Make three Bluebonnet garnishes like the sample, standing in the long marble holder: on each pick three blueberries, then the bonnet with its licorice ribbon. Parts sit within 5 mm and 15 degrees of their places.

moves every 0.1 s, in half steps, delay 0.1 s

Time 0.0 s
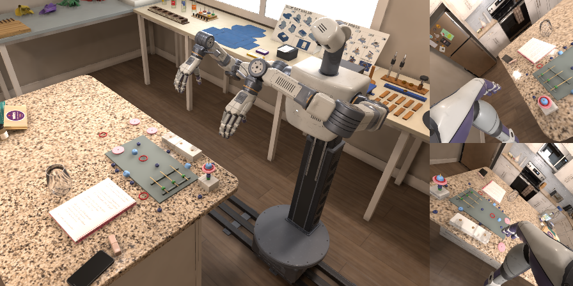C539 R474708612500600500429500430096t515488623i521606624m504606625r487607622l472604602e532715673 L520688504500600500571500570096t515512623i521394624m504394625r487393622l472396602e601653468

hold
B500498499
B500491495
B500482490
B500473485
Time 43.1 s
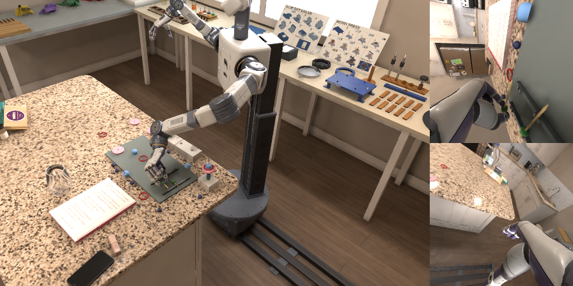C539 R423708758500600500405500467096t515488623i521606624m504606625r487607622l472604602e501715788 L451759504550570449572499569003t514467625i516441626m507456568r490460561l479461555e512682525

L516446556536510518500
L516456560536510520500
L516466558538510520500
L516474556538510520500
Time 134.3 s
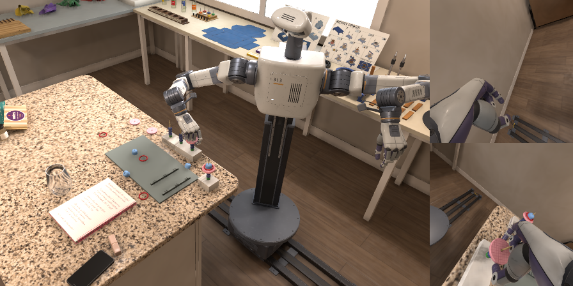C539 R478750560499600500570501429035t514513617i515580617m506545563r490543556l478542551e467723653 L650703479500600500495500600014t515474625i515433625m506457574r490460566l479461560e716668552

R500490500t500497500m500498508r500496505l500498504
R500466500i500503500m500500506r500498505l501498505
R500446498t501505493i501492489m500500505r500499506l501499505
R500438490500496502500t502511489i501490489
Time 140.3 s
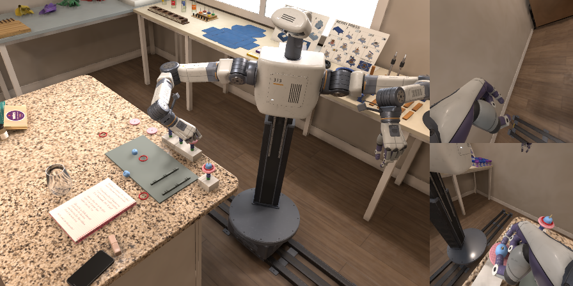C539 R479746562522589541586502449011t517528607i518564608m506544567r490541559l478540554e450702632 L650703479500600500495500600014t515474625i515433625m506457574r490460566l479461560e716668552

R500502500t499496501i500503500m500500501l500500501
Rt499494500i500505499
Rt499492500i499508500m500500503r500500502l500500502
Rt500496499i499505500m500500505l501499503
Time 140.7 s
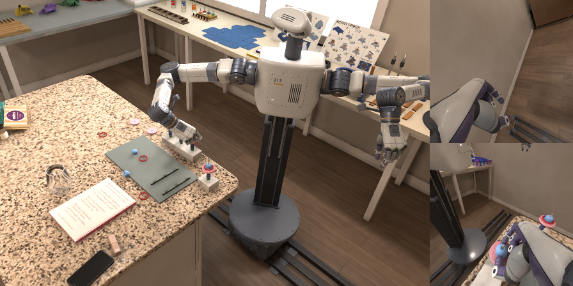C539 R479747562521589541586502449016t517525607i518568608m506544567r490541559l478540554e450702632 L650703479500600500495500600014t515474625i515433625m506457574r490460566l479461560e716668552

Rm500500505l501499504
R500488500t500501500r500500502
R500468500t500501500m500500502
R494454498t499493502i499507502r500500502l500500501
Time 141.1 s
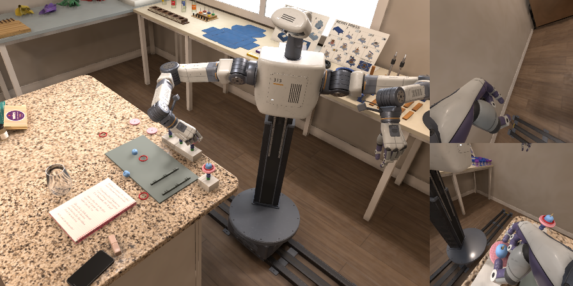C539 R479747562521589541586502449023t517520606i517573608m506543573r490541562l479539558e450703632 L650703479500600500495500600014t515474625i515433625m506457574r490460566l479461560e716668552

R486454498498504502500r500500502
R462470494496510504500
R432490490494518508500r500500502e504508508
R410508485490524512500e506510512
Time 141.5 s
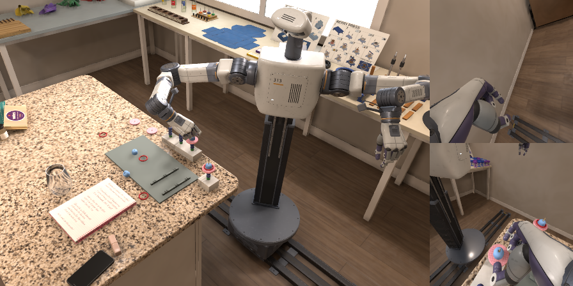C539 R476739561521590539585503447032t516514608i516579610m506543574r490541564l479539559e451704633 L650703479500600500495500600014t515474625i515433625m506457574r490460566l479461560e716668552

R404518487488530516500r500499501e508516514
R406524487488532518500e512524518
R412524487488534518500
R418526487486532518500
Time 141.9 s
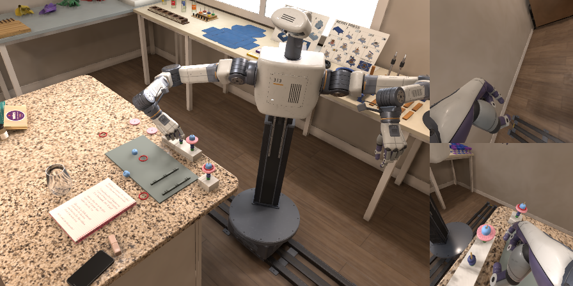C539 R459742558520594528573505432033t516514608i516579610m506543574r490540566l479539559e452707635 L650703479500600500495500600014t515474625i515433625m506457574r490460566l479461560e716668552

R422528488486532518500
R424532490486532518500
R424534490486534518500
R424538490486534518500e512520512
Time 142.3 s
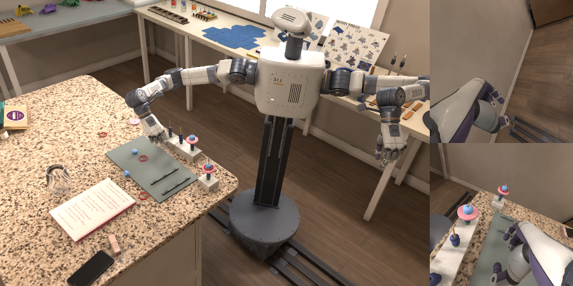C539 R443747555514598516556505417033t516514608i516579610m506543574r490540566l479539559e454712637 L650703479500600500495500600014t515474625i515433625m506457574r490460566l479461560e716668552

R422544490488534518500
R426552490488530516500
R432560490488526514500
R452558492492520512500
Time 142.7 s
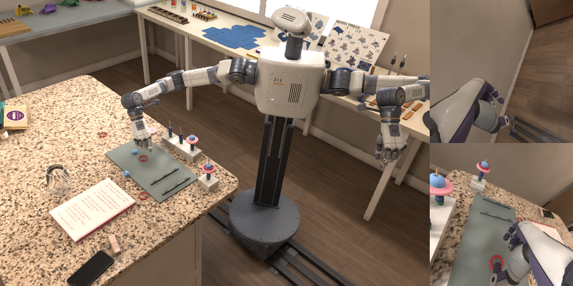C539 R428755552506600505535503407033t516514608i516579610m506543574r490540566l479539559e456716639 L650703479500600500495500600014t515474625i515433625m506457574r490460566l479461560e716668552

R474548496494514508500
R492532498496506506500
hold
hold
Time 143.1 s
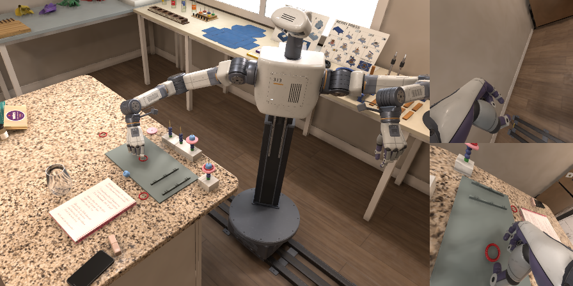C539 R421765551501600500526500403033t516514608i516579610m506543574r490540566l479539559e458720639 L650703479500600500495500600014t515474625i515433625m506457574r490460566l479461560e716668552

hold
hold
R504514502
R508526504
R508532504
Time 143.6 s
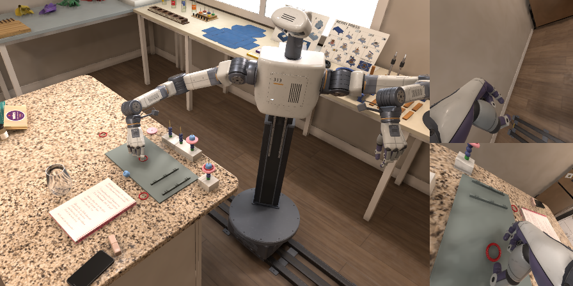C539 R421766551500600500526500403033t516514608i516579610m506543574r490540566l479539559e459721640 L650703479500600500495500600014t515474625i515433625m506457574r490460566l479461560e716668552

R504524500t500501500
R500518500500502500500t500503500i500498500m500500499r500501499l500500499e500500502
R500514500t500504498i500496498m500500501r499500500l500500501
R500510500t501504498m500500501r500500501l500500501
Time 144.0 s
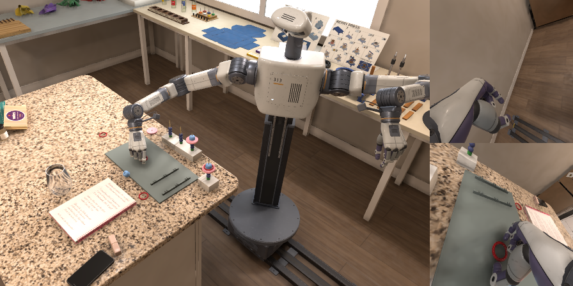C539 R422771551500600500525500403031t516515608i516579610m506543574r490540565l479539559e460722640 L650703479500600500495500600014t515474625i515433625m506457574r490460566l479461560e716668552

Ri501497499r500500501
Rt501505500i501495500
hold
R500504502i500495500
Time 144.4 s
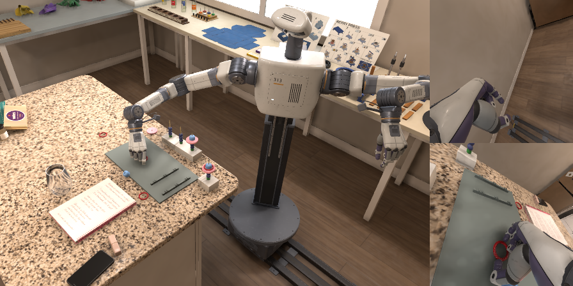C539 R422772551500600500525500403025t517519607i517575608m506543575r490540566l478539560e460722640 L650703479500600500495500600014t515474625i515433625m506457574r490460566l479461560e716668552

Rt500500499i500499499m500500499r500500499l501500499
Rm500500497r500500497l501500498
Rl501500497
Rt500501500i500498500m500500497r500500497
R500496500
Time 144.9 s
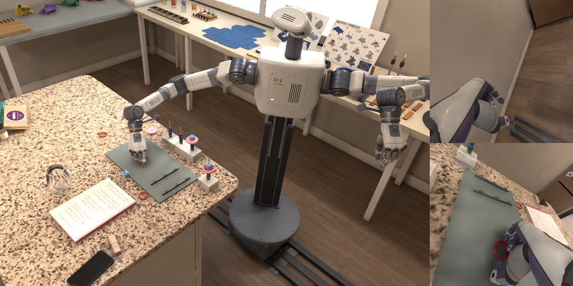C539 R422772552500600500525500403023t517520606i517573607m506543572r490540564l479539558e460722640 L650703479500600500495500600014t515474625i515433625m506457574r490460566l479461560e716668552

R500482500m500500498r500501499l500501499
R504460500500498500500
R514438502500496500500
R536424504500492500500t500502499i500498500r500500499
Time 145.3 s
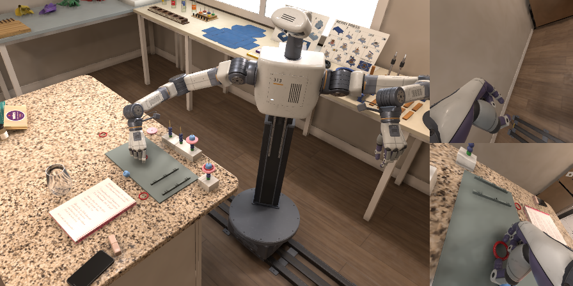C539 R422769552500600500525500403023t517520606i517573607m506543570r490541562l479540556e460721641 L650703479500600500495500600014t515474625i515433625m506457574r490460566l479461560e716668552

R560416508500490500500
R582418513500488500500
R596424515500486500500
R604434517502484498500e514502524
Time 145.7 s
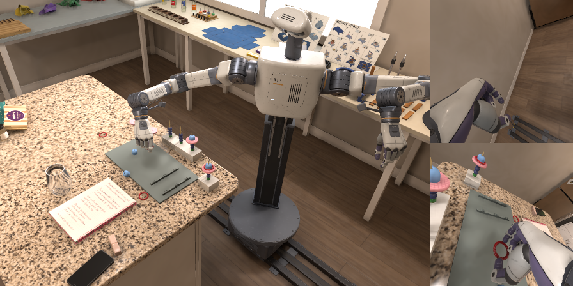C539 R432754553499600499531500405022t517521606i517572608m506543570r490541562l479540556e461720645 L650703479500600500495500600014t515474625i515433625m506457574r490460566l479461560e716668552

R608444517502482498500e514502524
R612450517500482498500e514506520
R616456517500484498500e516510518
R614466517500486498500e514510514
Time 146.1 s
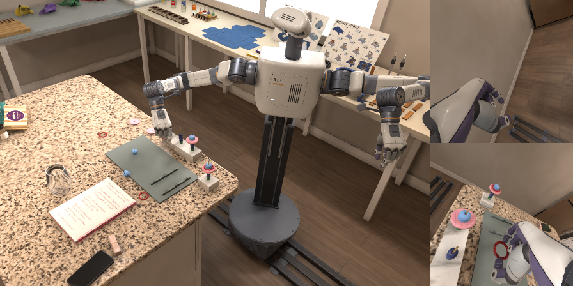C539 R453742557499600500541500409022t517521606i517572608m506543570r490541561l479540556e464722650 L650703479500600500495500600014t515474625i515433625m506457574r490460566l479461560e716668552

R608474517502488498500
R590484515500492498500
R564492508500494498500
R540500504
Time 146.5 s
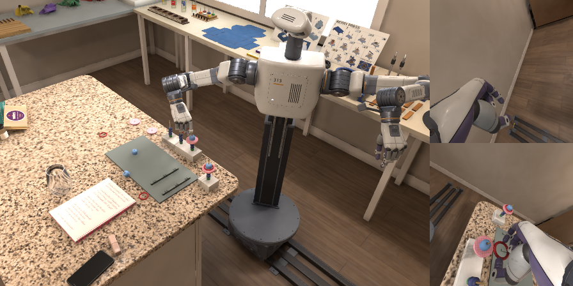C539 R473736560499600500548500412022t517521606i517572607m506543570r490541561l479540556e466723652 L650703479500600500495500600014t515474625i515433625m506457574r490460566l479461560e716668552

hold
hold
hold
R500510502498500500500
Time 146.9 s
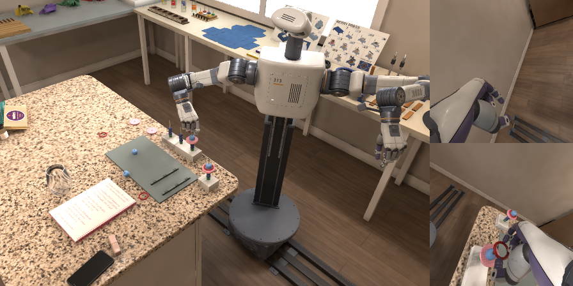C539 R478736561500600500549500413021t517521606i517572607m506543570r490541561l479540556e467724653 L650703479500600500495500600014t515474625i515433625m506457574r490460566l479461560e716668552

R502522502496500500500
R502530502
R500530502
R498532500
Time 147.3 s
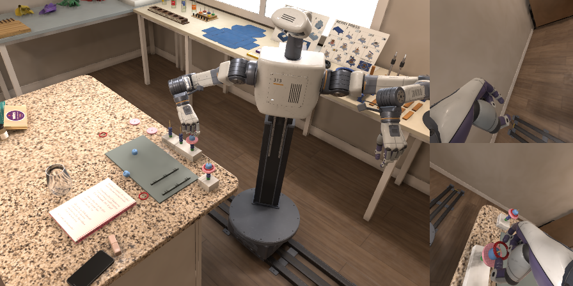C539 R479740561500600498549498413021t517521606i517572607m506543570r490541561l479540556e470726654 L650703479500600500495500600014t515474625i515433625m506457574r490460566l479461560e716668552

R500534500
R500532500
R500526500t500501500
R500516500i500499500
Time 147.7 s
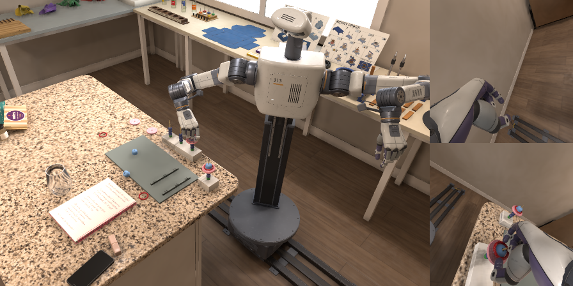C539 R478747561500600498550499413021t517521606i517572607m506543570r490541561l479540556e472728656 L650703479500600500495500600014t515474625i515433625m506457574r490460566l479461560e716668552

R500510500t500499500i500501500
Rt499497500i500503500
Rt498496500i500504499
Rt500497500
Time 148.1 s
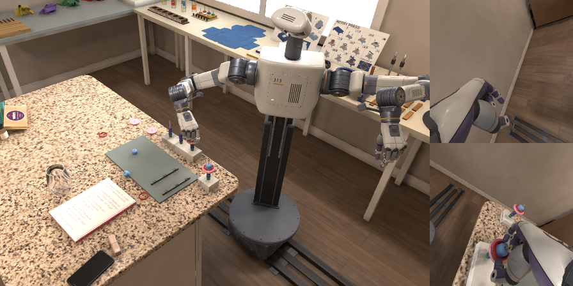C539 R479748561500600498550498413025t516519606i516575608m506543570r490541561l479540556e473729657 L650703479500600500495500600014t515474625i515433625m506457574r490460566l479461560e716668552

Rt500498500m500500502r500500502l500500501
Rm500500503l500500502
R500486500t500499500m500500503
R500460500m500500503r500500502
R496436504t499493508i498508511l500499501
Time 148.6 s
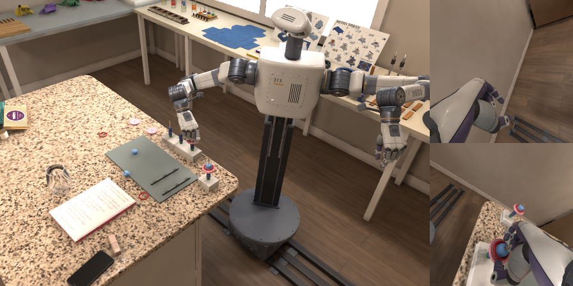C539 R479748561500600498549498413028t516517606i516577607m506543572r490541563l479540558e473729657 L650703479500600500495500600014t515474625i515433625m506457574r490460566l479461560e716668552

R488422510500504500500t499492510i499508511r500500502e476478488
R470432526500508500500
R444452546502512500500l500500501
R424478564502514498500t500499501
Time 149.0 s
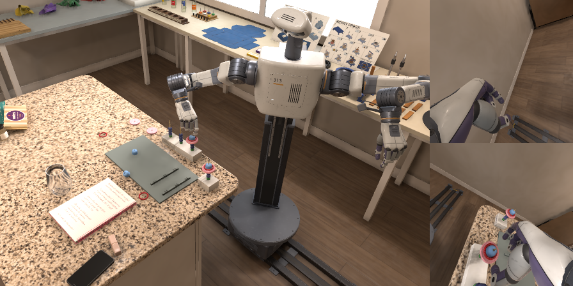C539 R476734563499600498547498412040t515509616i515585618m506543574r491541566l478539559e469726655 L650703478500600500495500600014t515474625i515433625m506457574r490460566l479461560e716668552

R412500573502518498500
R410520577502520500500
R410532575502522500500
R412540575502522500500e540512530
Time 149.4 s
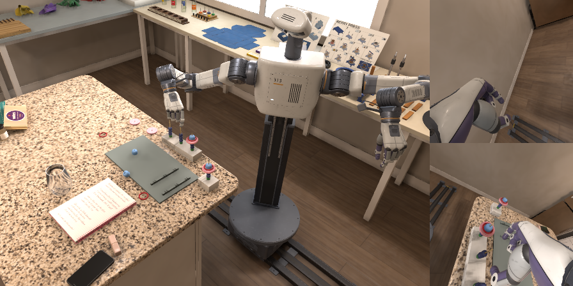C539 R460733576500600498537498407041t515509617i515585618m506543574r490541566l478539560e476730659 L650703479500600500495500600014t515474625i515433625m506457574r490460566l479461560e716668552

R412546573502524500500e536508528
R414552571502524502500
R416558571502524502500
R420562567502522502500
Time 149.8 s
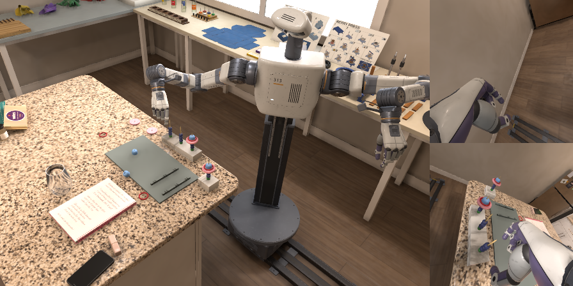C539 R443741590501600499522499402041t515509617i515585618m506543574r490541566l478539560e483732664 L650703479500600500495500600014t515474625i515433625m506457574r490460566l479461560e716668552

R424568566502520502500
R434574560502518500500
R444576550502514500500
R462568536500510502500
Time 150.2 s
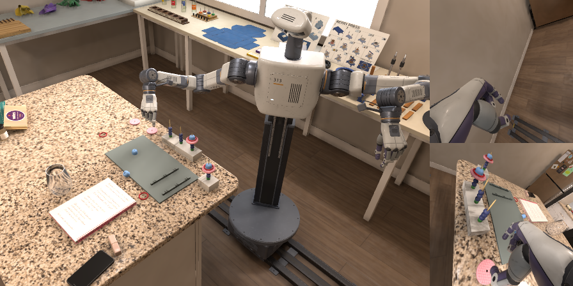C539 R428754603500600500508500400041t515509617i515585618m506543574r490541566l478539560e487734666 L650703479500600500495500600014t515474625i515433625m506457574r490460566l479461560e716668552

R478556522500506502500
R494536510500504502500
hold
hold
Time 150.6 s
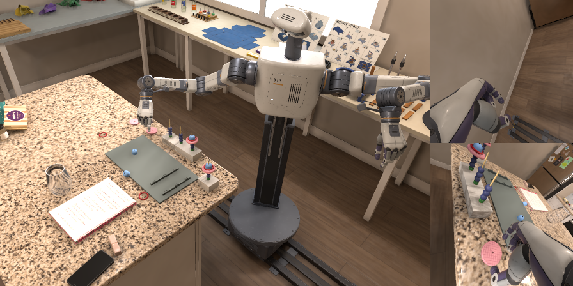C539 R423765608500600500503500400041t515509617i515585618m506543574r490541566l478539560e489737665 L650703479500600500495500600014t515474625i515433625m506457574r490460566l479461560e716668552

R500500500
hold
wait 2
R506512500
R510524500
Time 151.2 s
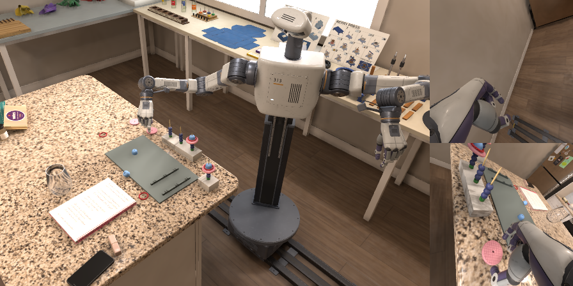C539 R423766608500600500503500400041t515509617i515585618m506543574r490541566l478539560e489737665 L650703479500600500495500600014t515474625i515433625m506457574r490460566l479461560e716668552

R510528500
R504524500t500502497i500498497
R500518500t500504500i500496500m500500499l501500499
R500514500t500502498i500497495m500501500l501500500
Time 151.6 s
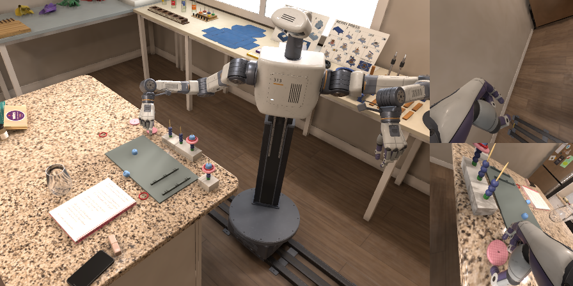C539 R424770608500600500503500400040t515509616i515584617m506543574r490541566l478539560e492739665 L650703479500600500495500600014t515474625i515433625m506457574r490460566l479461560e716668552

R500510500t500501500i500499500m500501500
R500514500t500504499i500497499m500500498r500500498l500500499
Rt500506499i500495500m500500497r500500497l500500497
R498514500500500498500t501507499m500500497
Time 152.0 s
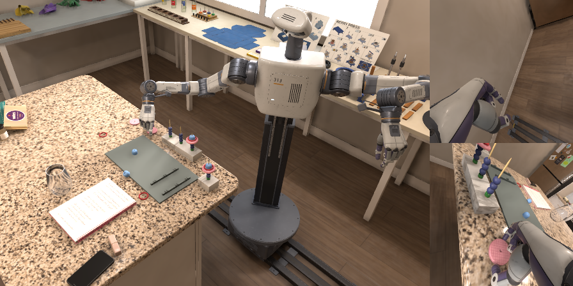C539 R424772608499600500503500400037t515511614i515581615m506544573r491541565l479539559e492739665 L650703479500600500495500600014t515474625i515433625m506457574r490460566l479461560e716668552

Rm500500497r499500497l501500497
Ri500498499m500500497r499500497
Rt501504499m500500497l500501498
Rm500500497r500501497l500500498
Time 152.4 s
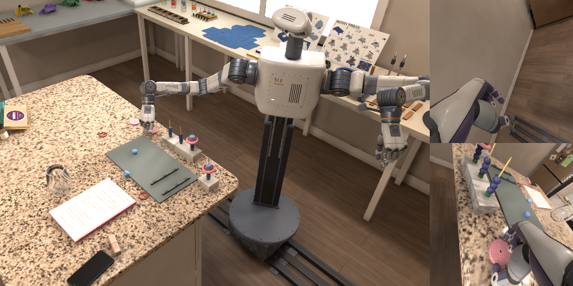C539 R424772608500600500503500400033t515513613i515578614m506544569r490540561l479539555e492739665 L650703479500600500495500600014t515474625i515433625m506457574r490460566l479461560e716668552

Rt501504499i501498499m500500497l500500498
hold
Rt500504499i500498499m500500497r500501497l500501498
hold
hold
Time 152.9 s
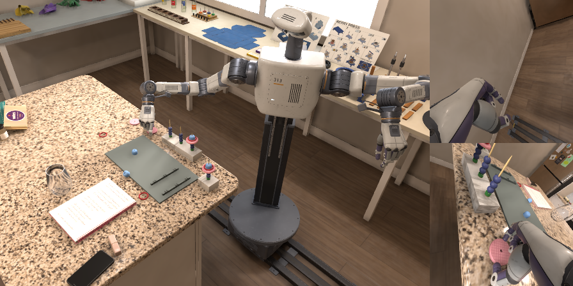C539 R424773608500600500503500400031t515514611i516578612m506544564r490542557l478540552e492739665 L650703479500600500495500600014t515474625i515433625m506457574r490460566l479461560e716668552

hold
R500504502i500497499m500501499r500501499l500501499
R500502502
R500500502
R500488500t501503499
R500474500
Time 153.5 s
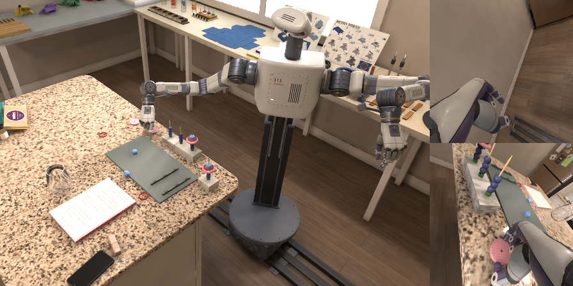C539 R424773608500600500503500400031t515515611i515577611m506545563r490543556l478542551e492739665 L650703479500600500495500600014t515474625i515433625m506457574r490460566l479461560e716668552

R500454498
R504438496
R512418488t500502500
R522404480500502500500
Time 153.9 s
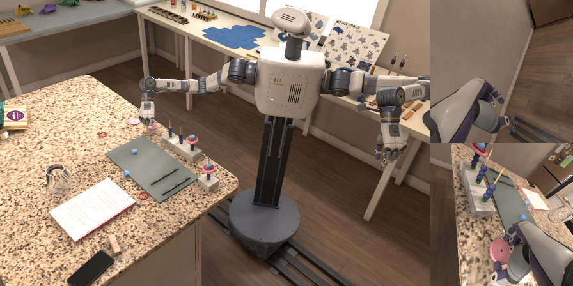C539 R424765608500600500503500400030t515516610i515577611m506545563r490543556l478542551e490737666 L650703479500600500495500600014t515474625i515433625m506457574r490460566l479461560e716668552

R536402468
R548408458
R560420448
R568434440500502498500e488488500
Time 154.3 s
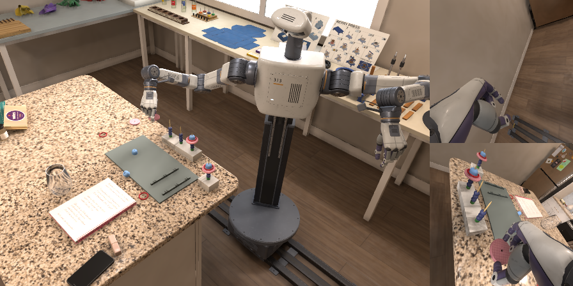C539 R431747603500600500502500400030t515516610i516577611m506545563r490543556l478542551e487733667 L650703479500600500495500600014t515474625i515433625m506457574r490460566l479461560e716668552

R574450434e488490498
R580460431500502500500
R582474429500502500500
R582484427
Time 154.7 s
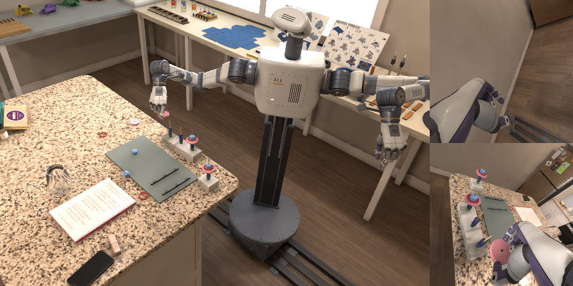C539 R445736591500600500501500400030t515516610i516577611m506545563r490543556l478542551e485732666 L650703479500600500495500600014t515474625i515433625m506457574r490460566l479461560e716668552

R576496430498502498500
R568504440
R550510456
R534510470
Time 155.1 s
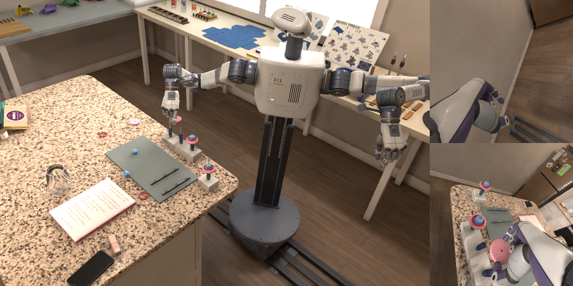C539 R460734577500600500499500400030t515516610i516577611m506545563r490543556l478542551e482732664 L650703479500600500495500600014t515474625i515433625m506457574r490460566l479461560e716668552

R516508484i501498499
hold
hold
hold
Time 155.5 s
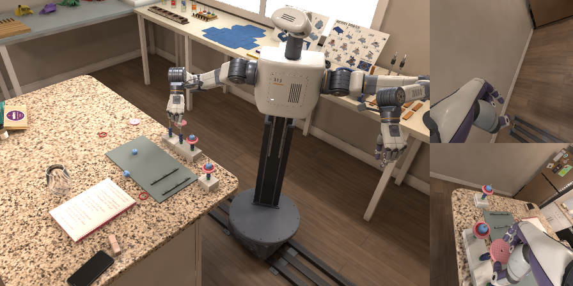C539 R465736573500600500500500400030t515516610i516576611m506545563r490543556l478542551e481732663 L650703479500600500495500600014t515474625i515433625m506457574r490460566l479461560e716668552

Rt500503499
hold
hold
R498500502
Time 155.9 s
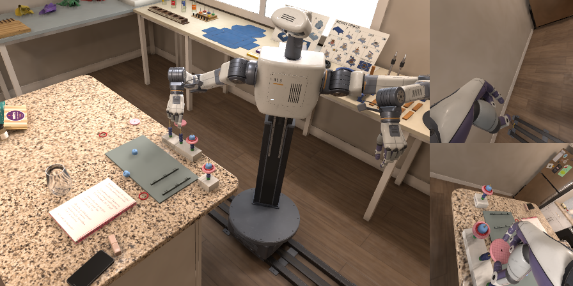C539 R465736573500600500500500400029t515517610i516576610m506545563r490543556l478542551e481732663 L650703479500600500495500600014t515474625i515433625m506457574r490460566l479461560e716668552

hold
hold
hold
R502508498502500504500
